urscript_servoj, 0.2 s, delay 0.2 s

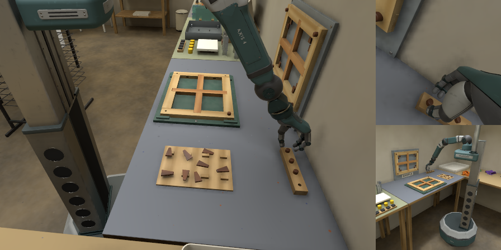R joints 24 92 55 -3 0, 686 -262 851, 0 0 -100, 91 -40 0, 27, tips 15 26 124, 24 68 126, 6 68 126. Torso joints 898. Base. Camera 255 -753 1366, 14 78 -62, 99 -17 1
servoj([0.4179, 1.5989, 0.9575, -0.0588, -0.0030])
rq_move(184)
set_thumb([0.015, 0.026, 0.124])
set_index([0.024, 0.068, 0.126])
set_middle([0.006, 0.068, 0.126])
set_torso([0.898])
set_base([0.000, 0.000, 0.0000])

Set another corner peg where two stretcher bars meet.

servoj([0.4180, 1.6404, 0.9079, -0.0526, -0.0036])
rq_move(183)
set_index([0.024, 0.068, 0.125])
